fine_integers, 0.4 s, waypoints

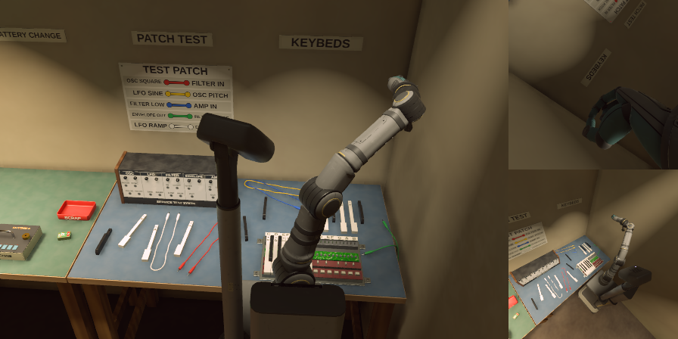R 421 -317 658, 71 -68 -16, 70 71 10, 0, tips 15 32 90, 17 44 91, 5 36 57. Base. Camera -845 55 1244, 81 5 -58, 6 -100 0
42077,-31719,65837,7367,15989,-4890,0,1486,3186,9003,1703,4427,9109,534,3648,5737,0,0,0

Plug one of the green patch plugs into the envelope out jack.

41103,-31277,49311,10729,18375,-4194,1216,1413,2266,9065,1431,5602,9186,534,3644,6220,4,-17,0
